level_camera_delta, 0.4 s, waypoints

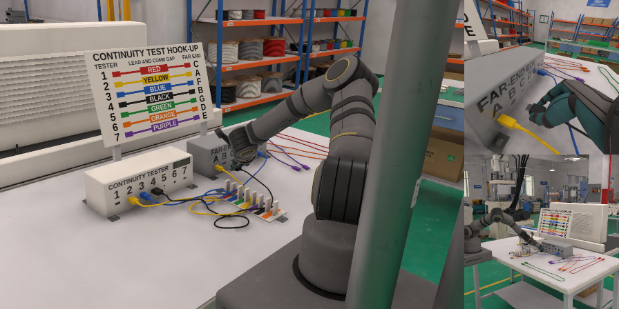R 30 488 1124, -42 80 44, 72 -1 70, 8, tips 13 26 105, 13 54 106, 6 38 53. Base. Camera 525, 1 37 93, 100 -3 0

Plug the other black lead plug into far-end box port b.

R483497516502495498492t500509498i501491498m500500500 B500500500
